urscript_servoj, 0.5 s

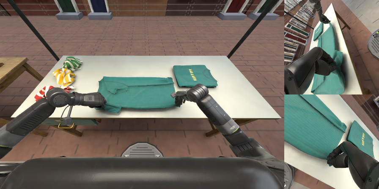R joints 16 40 -25 117 30 -87 34, 398 -246 860, -20 -2 -98, 98 3 -20, 0, tips 15 38 126, 23 53 126, 5 52 126, -12 47 122, -27 49 109. L joints 1 63 -12 125 79 -58 -47, 346 248 918, 23 2 -97, -26 96 -5, 0, tips 15 -37 125, 22 -52 126, 2 -50 125, -13 -47 122, -28 -49 109. Torso joints 352. Base. Head 0 54. Camera 67 1 1434, 58 0 -81, 0 -100 0
servoj([0.2706, 0.7057, -0.4389, 2.0480, 0.5258, -1.5227, 0.5909]) # right
rq_move(255) # right
set_thumb([0.015, 0.038, 0.126]) # right
set_index([0.023, 0.053, 0.126]) # right
set_middle([0.005, 0.052, 0.126]) # right
set_ring([-0.012, 0.047, 0.122]) # right
set_little([-0.027, 0.049, 0.109]) # right
servoj([0.0248, 1.1029, -0.2160, 2.1781, 1.3780, -1.0202, -0.8127]) # left
rq_move(255) # left
set_thumb([0.015, -0.037, 0.125]) # left
set_index([0.022, -0.052, 0.126]) # left
set_middle([0.002, -0.050, 0.125]) # left
set_ring([-0.013, -0.047, 0.122]) # left
set_little([-0.028, -0.049, 0.109]) # left
set_torso([0.352])
set_base([0.000, 0.000, 0.0000])
set_head([0.0010, 0.9418])

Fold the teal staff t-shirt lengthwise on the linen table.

servoj([0.4359, 0.6489, -0.4753, 1.8907, 0.6184, -1.6339, 0.5112]) # right
set_thumb([0.019, 0.076, 0.108]) # right
set_index([0.019, 0.032, 0.117]) # right
set_middle([0.005, 0.042, 0.120]) # right
servoj([0.3924, 0.9648, -0.3638, 1.9788, 1.4006, -1.2498, -0.7420]) # left
rq_move(254) # left
set_thumb([0.019, -0.071, 0.109]) # left
set_index([0.019, -0.032, 0.116]) # left
set_middle([0.005, -0.040, 0.120]) # left
set_little([-0.027, -0.049, 0.109]) # left
set_base([0.000, 0.000, -0.0001])
set_head([-0.0008, 0.9413])
